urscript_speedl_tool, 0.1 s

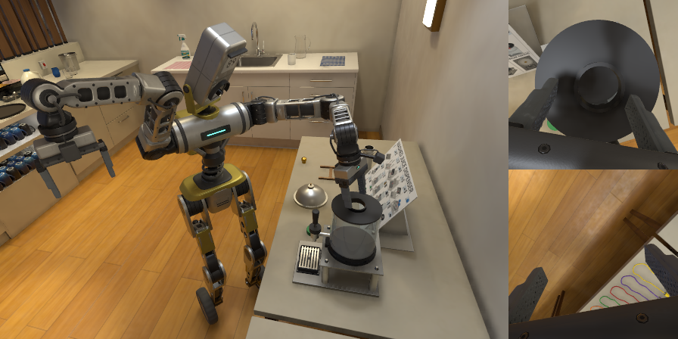R -430 379 572, 0 100 0, 81 0 59, 110. L 267 606 727, 19 97 -18, -70 0 -72, 77. Base. Camera 941, -4 55 83, 100 8 0

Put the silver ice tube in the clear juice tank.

speedl(in_tool([0.000, 0.000, 0.000, 0.00, 0.00, 0.00]), a=5) # right
rq_move(0) # right
speedl(in_tool([-0.082, -0.178, -0.044, 0.07, 0.09, -0.23]), a=5) # left
rq_move(77) # left
set_base([0.000, 0.000, 0.00])
